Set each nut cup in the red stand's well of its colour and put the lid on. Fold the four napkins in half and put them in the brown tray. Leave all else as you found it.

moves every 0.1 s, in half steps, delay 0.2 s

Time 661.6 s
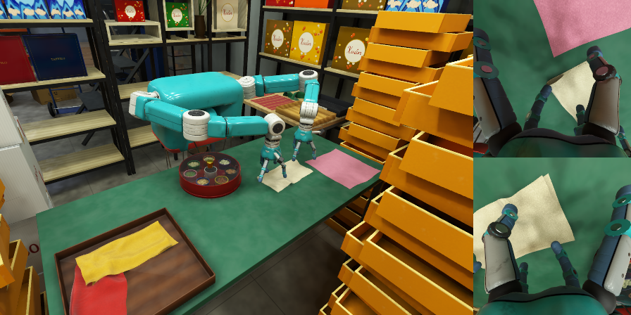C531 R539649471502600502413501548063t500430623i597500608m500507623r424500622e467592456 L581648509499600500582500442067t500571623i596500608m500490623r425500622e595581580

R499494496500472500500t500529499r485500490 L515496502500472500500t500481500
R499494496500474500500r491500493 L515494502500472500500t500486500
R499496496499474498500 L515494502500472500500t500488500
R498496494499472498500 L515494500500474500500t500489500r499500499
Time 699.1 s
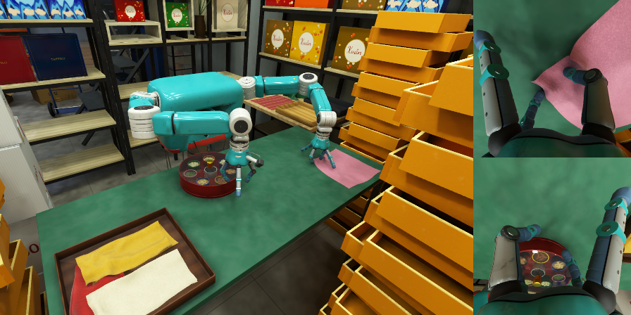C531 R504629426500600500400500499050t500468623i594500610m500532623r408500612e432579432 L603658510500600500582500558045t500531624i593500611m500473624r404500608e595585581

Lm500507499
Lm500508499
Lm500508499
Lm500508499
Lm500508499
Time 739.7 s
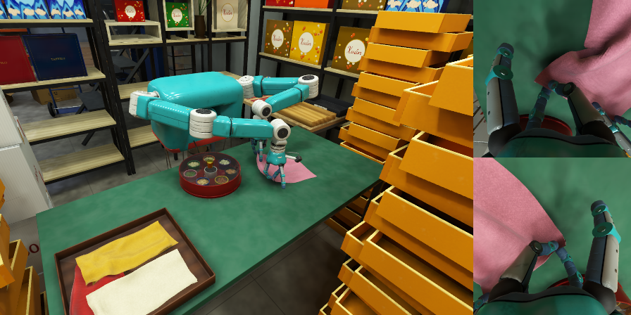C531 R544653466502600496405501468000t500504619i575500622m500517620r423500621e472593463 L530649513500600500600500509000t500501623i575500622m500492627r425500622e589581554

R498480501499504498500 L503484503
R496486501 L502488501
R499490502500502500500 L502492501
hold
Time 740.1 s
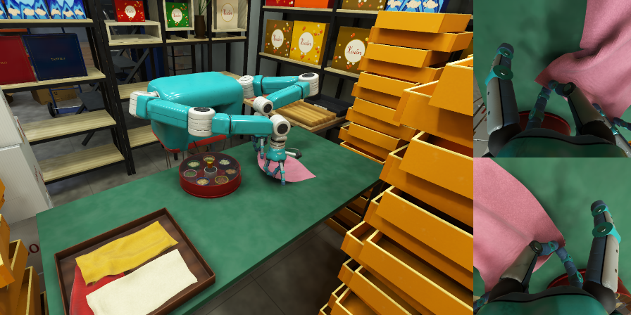C531 R544649466503600496404502471000t500504619i575500622m500517620r424500622e471590462 L531646513500600500600500509000t500501623i575500622m500492627r425500622e589579555

hold
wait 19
R498492501499502498500 L501492502500502500500
R496486501499504498500 L503486503500504500500
R496478501502508499500 L507478502500506500500
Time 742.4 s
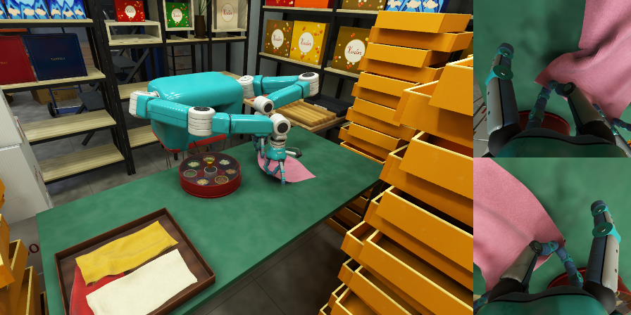C531 R544649466503600496404502472000t500504619i575500622m500517620r424500622e471590462 L532645513500600500600500509000t500501623i575500622m500492627r425500622e589578556

R496474501502510499500 L509474503500508500500
R498470501501512498500 L512470505500508500500
R496468501501514498500 L512468505500508500500
R497468503501514498500 L514468504500508500500
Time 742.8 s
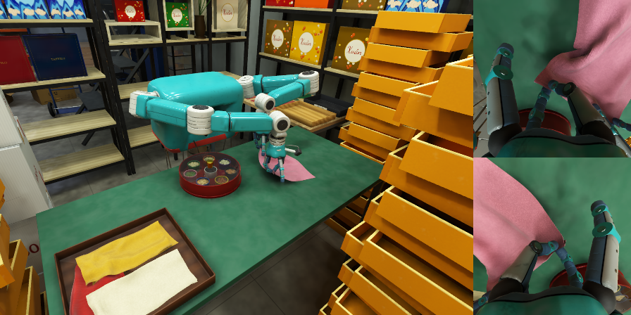C531 R544645466504600497403503477000t500504619i575500622m500517620r424500622e470588461 L533642513500600500600500505000t500501623i575500622m500492627r425500622e590576558

R496468501502512499500 L514470504500510500500
R494470502502512499500 L514470504500510500500
R494470502501514498500 L514470504500508500500
R494470502501512498500 L514470504500508500500
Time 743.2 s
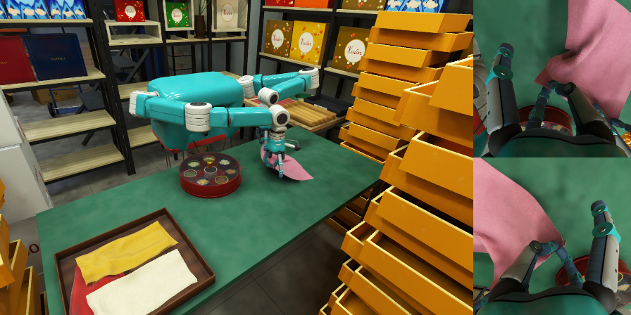C531 R543639466505600497401505486000t500504619i575500622m500517620r424500622e469584460 L536635514500600500600500498000t500501623i575500622m500492627r425500622e590573562

R494470502501512498500 L516470504500510500500
R494470502502512499500 L517470501502510499500
R495470504502514499500 L517470501500510500500
R494472502503514497500 L515470502500508500500
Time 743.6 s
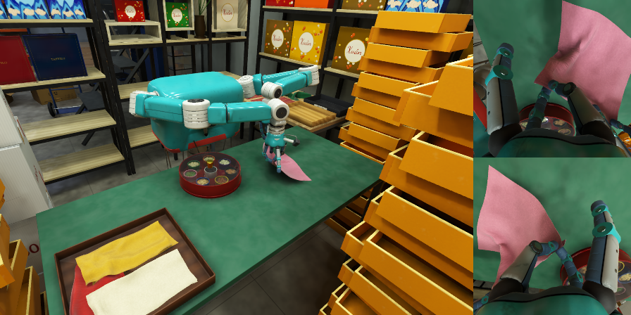C531 R543633466507600498400507496000t500504619i575500622m500517620r424500622e467581458 L540629515500600500600500492000t500501623i575500622m500492627r425500622e591571567

R493472504503514497500 L516472504500510500500
R492472502502514499500m500471480 L517472501500512500500e497484518
R492472502502514499500 L519472501500514500500e497484518
R492472502501514498500 L517472501500514500500e500494513
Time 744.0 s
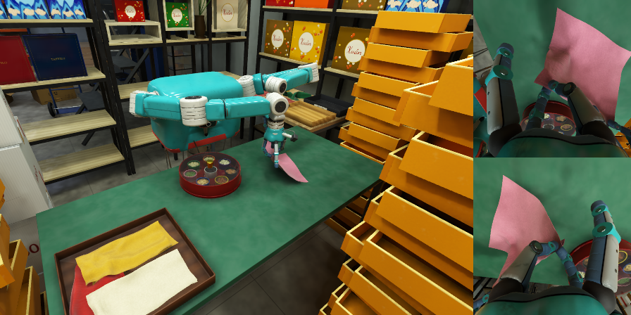C531 R541627467508600499401508507000t500505619i575500622m500517620r424500622e466578457 L544623515500600500599500484000t500501623i575500622m500492627r425500622e591569570

R490472503502516499500t500519483 L518472499500514500500
R491474505502516499500 L520472498500514500500
R493474504501514498500 L520472498500514500500
R491474505503514497500 L520472498499514498500
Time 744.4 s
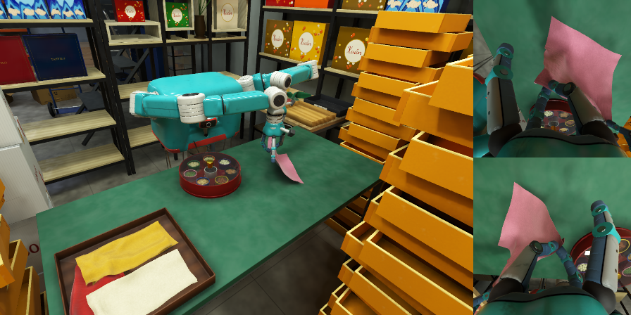C531 R540622467509600500402508518000t500505619i575500622m500517620r424500622e464575456 L548618514500600500597500474000t500501623i575500622m500492627r425500622e591567574

R489474505504516499500 L520474498499514498500
R491474505502516499500 L520474496500514500500
R492474507502516499500 L520474496500514500500
R492474507504516499500 L522474496500514500500
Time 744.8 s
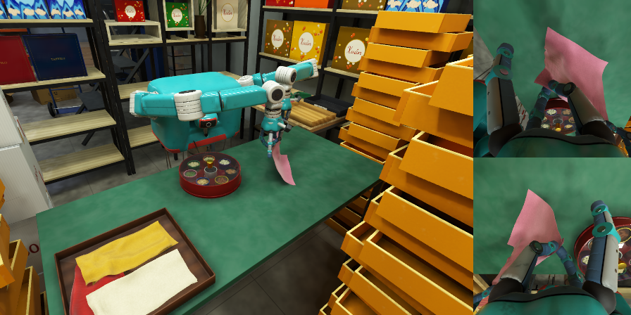C531 R538617468510599501405509529000t500505619i575500622m500517620r424500622e462572455 L553613514500600500593500464000t500501623i575500622m500492627r425500622e591566576

R490474509504514499500 L522474496500514500500
R490476509502514499500 L521474494500514500500
R492476509501516498500 L521474494500516500500
R492476509503516497500 L519474494500516500500
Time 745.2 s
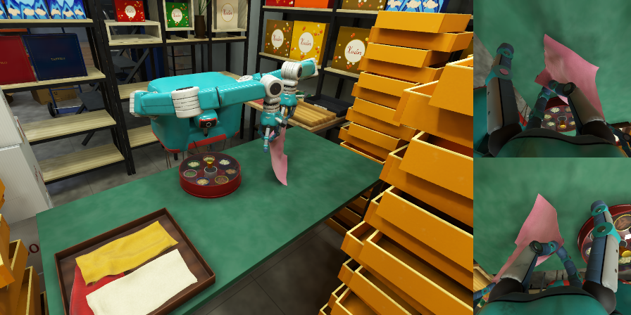C531 R537612469511599502409509540000t500505619i575500622m500517620r424500622e461570454 L557607512500600500589500455000t500501623i575500622m500492627r425500622e590565577

R492476509504516499500 L519474494499516498500
R493476512502516499500 L520476492499518498500
R493476512501518498500 L520476492499520498500
R493476512503518497500 L520476492499520498500
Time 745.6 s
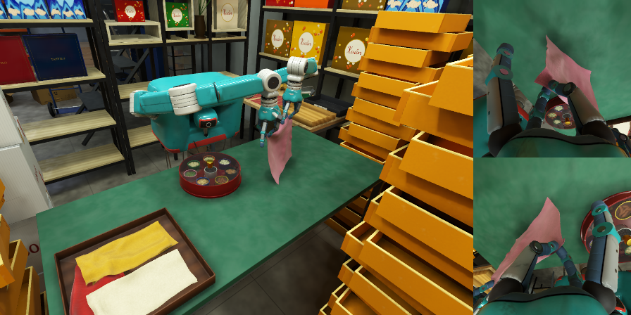C531 R535607471513599503414510551000t500505619i575500622m500517620r424500622e459567454 L562602511500600500583500444000t500501623i575500622m500492627r425500622e590565576

R493476512503518497500 L520476492498522499500
R496478514501516498500 L519476492498520499500
R496482514501516498500t500519484 L519478492499518498500
R495482512503514497500 L514480492499516498500
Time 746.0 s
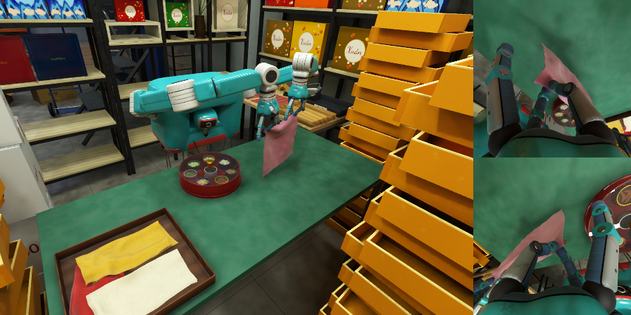C531 R534602473515599503422510562000t500505619i575500622m500517620r424500622e458564454 L567598509501600499574499432000t500501623i575500622m500492627r425500622e590564575

R497484509501512498500 L512484492499514498500
R497486511502508499500m500470479 L511486495499512498500
R497490509502506499500 L508490498500510500500
R497494505500506500500 L506492498498506501500
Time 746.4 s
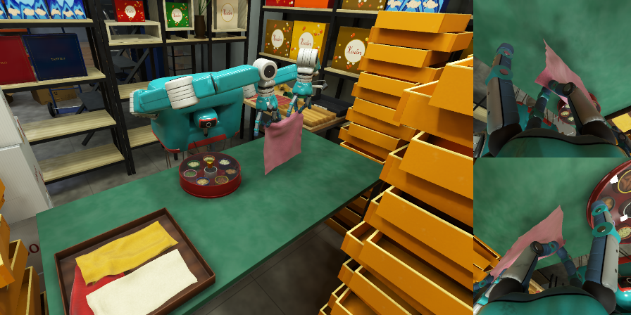C531 R534599475517598502429511570000t500505619i575500622m500517620r424500622e457562454 L570594507502600498565497424000t500501623i575500622m500492627r425500622e590564574

R499494502 L502494499
R499494502500502500500 L500494500500502500500
R499496502
hold
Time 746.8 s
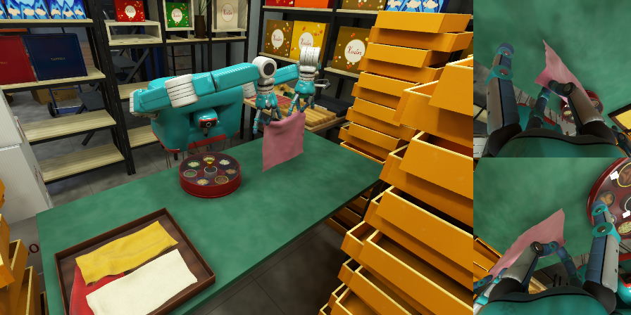C531 R534598476517598502432510573000t500506619i575500622m500517621r424500622e457561455 L572593506502600497561497421000t500501623i575500622m500492627r425500622e590564573

hold
hold
L499498502
hold
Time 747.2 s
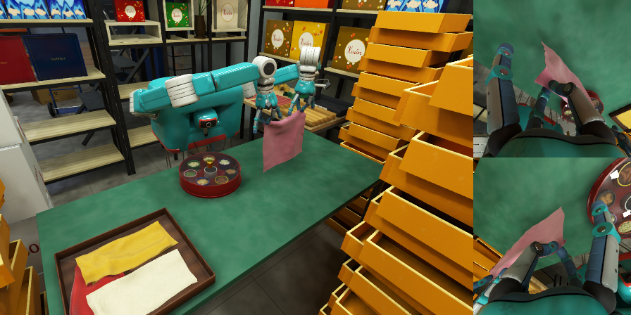C531 R534598477517598502432510573000t500506619i575500622m500517621r424500622e457561455 L572593506502600498560497420000t500501623i575500622m500492627r425500622e589564573

hold
hold
hold
hold
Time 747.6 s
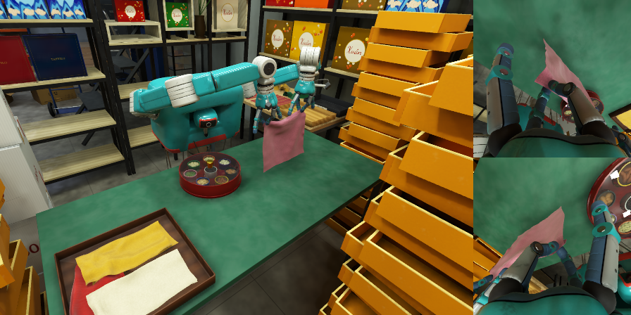C531 R534598477517598502432510573000t500506619i575500622m500517621r424500622e457561455 L572593506502600498560497420000t500501623i575500622m500492627r425500622e589564573

hold
hold
hold
hold
